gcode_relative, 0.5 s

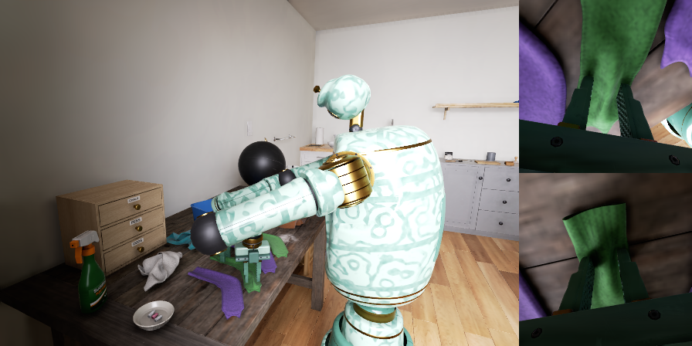R 532 26 14, 0 -1 -100, -1 -100 1, 27. L 374 112 14, 1 -1 -100, -83 -55 0, 28. Base. Camera -12 884 539, 41 -89 -19, -91 -42 0

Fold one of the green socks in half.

T1 G91 G1 X0.0 Y0.1 Z0.0 A-0.4 B-0.2 C0.0 S21.0
T2 G91 G1 X-0.7 Y0.0 Z0.0 A0.1 B-0.1 C0.0 S21.8
